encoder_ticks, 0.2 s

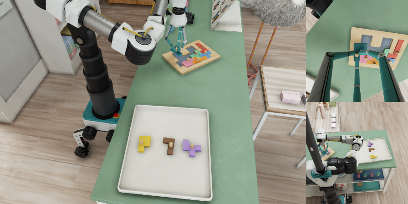R joints 68 19 -81 112 71 -99 70, 471 53 915, -1 0 -100, 94 34 -1, 7, tips 0 -10 198, 8 5 198, -8 5 198. Torso joints 411. Base. Camera 573 -977 1660, -15 65 -75, 98 19 -3
2825,2263,1127,3323,2855,918,2847,7,0,-10,198,8,5,198,-8,5,198,411,0,0,2048

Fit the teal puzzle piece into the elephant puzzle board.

2802,2207,1108,3262,2813,943,2905,15,0,7,192,-15,-10,186,15,-10,186,411,0,0,2048
